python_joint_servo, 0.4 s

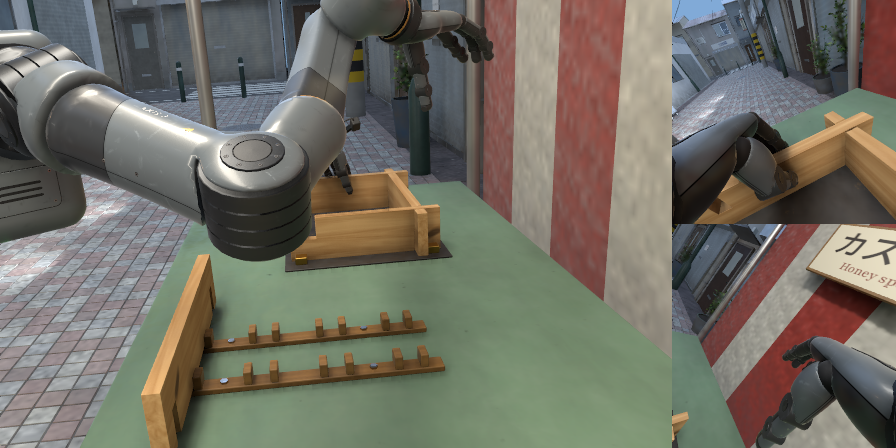R joints 18 71 -2 125 39 -61 45, 617 -329 1121, 51 0 -86, 86 0 51, 96, tips 17 -13 122, 29 106 123, 6 107 125, -18 107 121. L joints 59 18 -56 58 12 -77 110, 771 91 862, 32 -12 -94, -61 -79 -11, 15, tips 18 -27 123, 25 -59 125, 6 -58 124, -14 -58 120. Torso joints 604. Base. Camera -115 -919 1196, 61 73 -30, 75 -66 -7
right.servo_j([0.310, 1.233, -0.038, 2.173, 0.676, -1.059, 0.782])
right.gripper.move(0.096)
right.move_thumb(0.017, -0.013, 0.122)
right.move_index(0.029, 0.106, 0.123)
right.move_middle(0.006, 0.107, 0.125)
right.move_ring(-0.018, 0.107, 0.121)
left.servo_j([1.037, 0.310, -0.977, 1.020, 0.206, -1.352, 1.928])
left.gripper.move(0.015)
left.move_thumb(0.018, -0.027, 0.123)
left.move_index(0.025, -0.059, 0.125)
left.move_middle(0.006, -0.058, 0.124)
left.move_ring(-0.014, -0.058, 0.120)
torso.move(0.604)
base.move(0.000, 0.000, 0.000)

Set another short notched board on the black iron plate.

left.servo_j([1.043, 0.314, -0.968, 1.032, 0.210, -1.366, 1.918])
left.gripper.move(0.029)
left.move_thumb(0.017, -0.020, 0.123)
left.move_index(0.026, -0.070, 0.125)
left.move_middle(0.006, -0.069, 0.124)
left.move_ring(-0.015, -0.067, 0.120)
